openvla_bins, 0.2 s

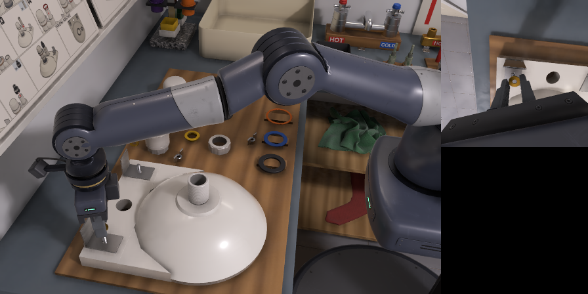R -225 145 815, -2 75 66, -20 -65 73, 23. Base. Camera 1494, 2 -76 -65

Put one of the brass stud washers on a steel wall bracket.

129 134 130 128 128 128 42 128 128 128
